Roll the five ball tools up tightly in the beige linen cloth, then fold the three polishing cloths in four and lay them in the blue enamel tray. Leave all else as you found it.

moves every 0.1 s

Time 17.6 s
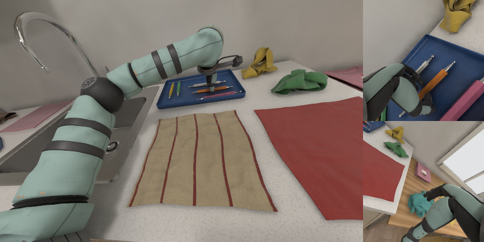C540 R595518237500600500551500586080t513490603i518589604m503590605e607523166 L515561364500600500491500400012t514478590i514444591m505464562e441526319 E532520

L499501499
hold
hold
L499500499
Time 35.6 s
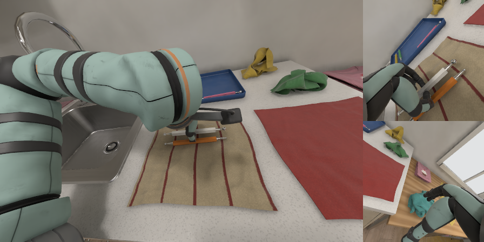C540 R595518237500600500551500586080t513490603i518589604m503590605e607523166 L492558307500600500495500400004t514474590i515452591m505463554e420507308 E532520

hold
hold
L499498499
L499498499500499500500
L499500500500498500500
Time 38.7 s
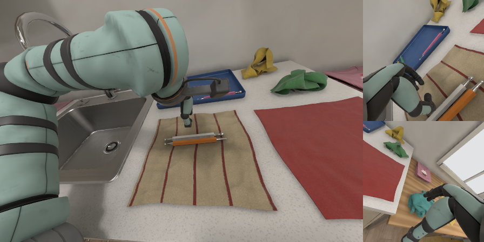C540 R595518237500600500551500586080t513490603i518589604m503590605e607523166 L491550314500600499486499401013t514478591i514443592m505463562e414510308 E532520

L495491521501512500500
L496492516501510500500
L497494510500507500500
L498497505501504500500
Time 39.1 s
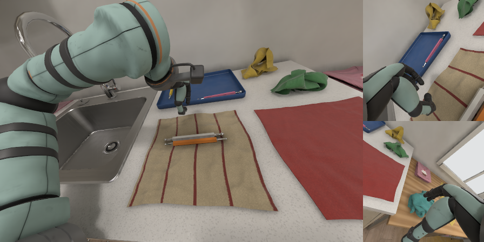C540 R595518237500600500551500586080t513490603i518589604m503590605e607523166 L490547321500600500472500404013t514478591i514443592m505463562e409515308 E532520

L499499501
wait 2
Lt500500501i500499502m500500501
Lt500505507i499493509m499499510
Lt500517513i500481513m498488529
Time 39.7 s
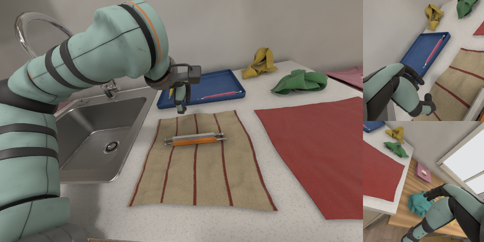C540 R595518237500600500551500586080t513490603i518589604m503590605e607523166 L490547322500600500470500405015t514480593i514441595m505464565e408515308 E532520

Lt500524512i502474510m498469539
Lt499524506i504479504m499452531
Lt498517500m500464514
Li502495498m500478501
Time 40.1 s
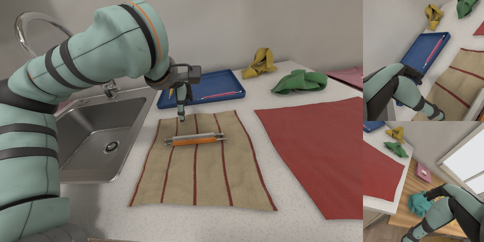C540 R595518237500600500551500586080t513490603i518589604m503590605e607523166 L490547322500600500470500405077t514507604i517414605m503421606e408515308 E532520

Li501497499m500489499
hold
hold
L499498500500501500500t500498500i500501500m500502500
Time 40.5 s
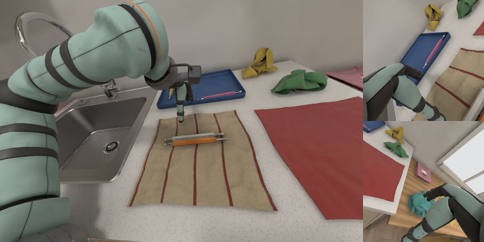C540 R595518237500600500551500586080t513490603i518589604m503590605e607523166 L490547322500600500470500405081t513510603i518413605m503411605e408515308 E532520

L498498502500503500500t500494501i500504501m500504500
L497499505500505499500t500497501i500502500
L496499508500507499500t500493502i500499500m500501501
L495499511500510500500t500498500i500496499m500502500
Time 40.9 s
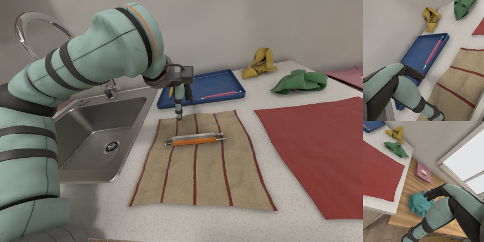C540 R595518237500600500551500586080t513490603i518589604m503590605e607523166 L489547325500600500463500407077t513506605i517418607m503414605e406517307 E532520

L494498513500512500500t500496500i500499499m500505500
L493499515500513500500
L492499517500515500500t500497500i500502499m500505500
L492499518500517500500i500503500m500504500
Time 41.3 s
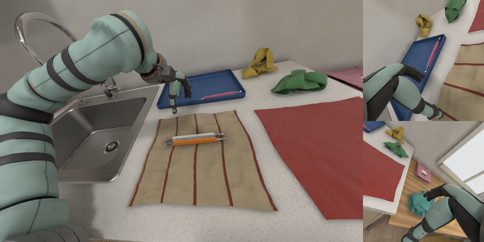C540 R595518237500600500551500586080t513490603i518589604m503590605e607523166 L486547332500600500444500417070t513501605i517418606m503419605e400521306 E532520

L492499519500517500500t500497500i500504500m500504500
L493498516500514499500t500499500i500501500m500501500
L495498513501511499500t500495500i500503500m500501500
L495498511501510500500t500498500i500503500m500502500
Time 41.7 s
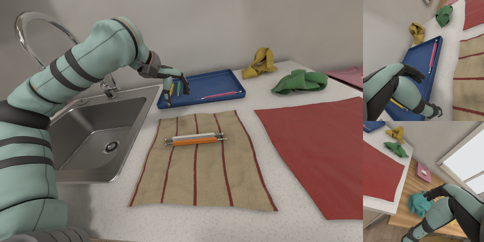C540 R595518237500600500551500586080t513490603i518589604m503590605e607523166 L484547339501600500427500431064t513498605i517421606m503422605e397523304 E532520

L495499510500509500500t500497500i500501500
L495499511500509500500t500499500i500501500m500502500
L495499512500510500500
L495499511500510500500t500495500i500504500m500502500
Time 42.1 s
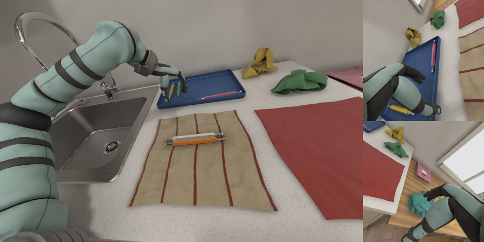C540 R595518237500600500551500586080t513490603i518589604m503590605e607523166 L482547345500600500418500443060t513496605i517423606m503424605e397525305 E532520

L496499511501510500500t500497500m500503500
L496498511501510500500t499500500i501500500m500501500
L495499512500509500500t500496500i500502500m500503500
L495499512500509500500t500501500i500499500m500501500
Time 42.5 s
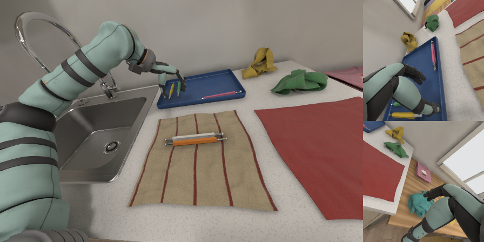C540 R595518237500600500551500586080t513490603i518589604m503590605e607523166 L480547351500600500410500456054t513493605i518426606m503427605e398526306 E532520

L495499512500510500500t500497500i500502500m500501500
L494499517500513500500t500499500m500502500
L493499522501516500500t500497500i500504500m500505500
L492499523501516500500t500497500i500504500m500505500
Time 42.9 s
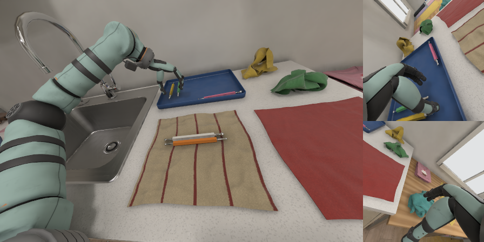C540 R595518237500600500551500586080t513490603i518589604m503590605e607523166 L478547359500600500403500475050t513491605i518428606m504430605e403528310 E532520

L492499522500515500500t500496500i500504500m500505500
L493499521501514500500i500504500m500504500
L494499520501513500500t500496500i500505500m500505500
L495499519501510501500t500496500i500505500
